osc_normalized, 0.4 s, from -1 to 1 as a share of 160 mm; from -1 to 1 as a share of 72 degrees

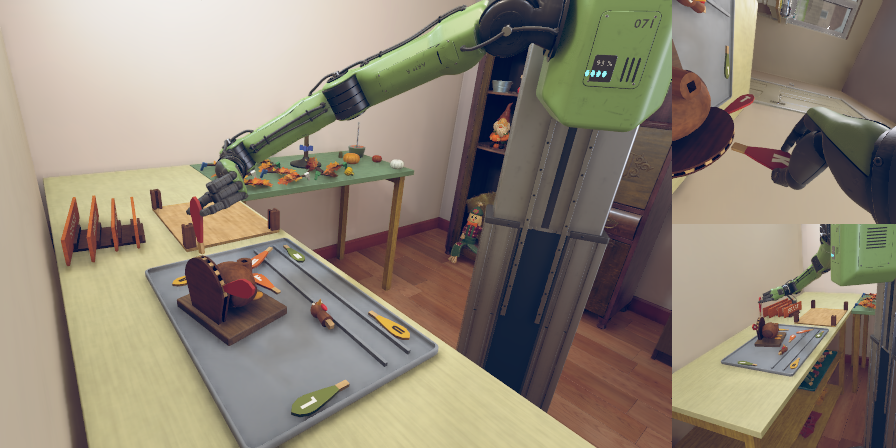R 363 -635 236, 92 -23 -32, 31 93 22, 16, tips 15 25 124, 15 68 125, 7 45 63, -11 43 56. Base. Camera 901 -168 495, -87 -32 -37, -37 93 6

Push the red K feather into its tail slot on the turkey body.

[-0.009, -0.002, -0.017, -0.012, -0.017, -0.013, 0.97, 0.000, 0.000, 0.000, 0.000, 0.000, 0.000, 0.000, 0.000, 0.000, 0.000, 0.000, 0.000, 0.000, 0.000, 0.000]
